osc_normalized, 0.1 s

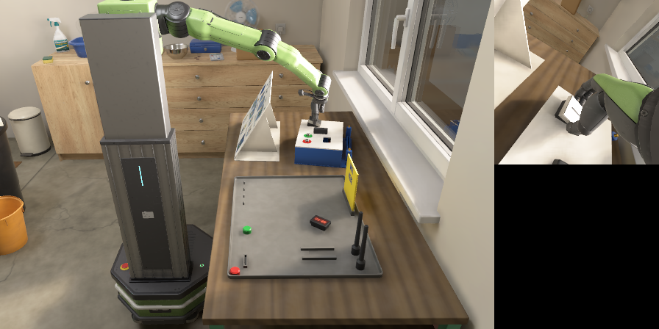R 163 -716 110, 0 1 -100, 98 -18 0, 45, tips 14 17 124, 24 77 125, 7 76 125, -10 42 57. Base. Camera -1495 -432 825, 87 1 -49, 0 -100 -2

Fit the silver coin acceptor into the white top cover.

[-0.001, -0.003, 0.010, 0.000, 0.000, 0.000, 0.38, 0.000, 0.000, 0.000, 0.000, 0.000, 0.000, 0.000, 0.000, 0.000, 0.000, 0.000, 0.000, 0.000, 0.000, 0.000]
